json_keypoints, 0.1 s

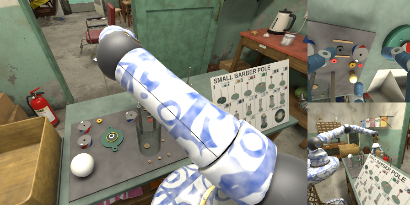R 613 -161 139, -16 -26 -95, -51 -80 31, 85, tips 0 -50 147, 44 25 146, -44 25 147. Base. Camera 101 181 589, 61 -44 -66, -59 -80 -1
{"arm": {"points": [632.7, -129.0, 253.3, 639.6, -118.6, 122.9, 586.5, -202.9, 155.6], "thumb": [0.0, -50.4, 146.8], "index": [43.7, 25.3, 146.3], "middle": [-43.5, 25.1, 146.7]}, "base": [0.0, 0.0, 0.000]}

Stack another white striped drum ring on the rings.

{"arm": {"points": [640.6, -73.2, 242.5, 649.9, -55.6, 113.0, 601.3, -145.0, 140.1], "thumb": [0.0, -50.3, 146.7], "index": [43.5, 25.0, 146.7], "middle": [-44.4, 25.6, 146.5]}, "base": [-0.2, 0.0, 0.000]}
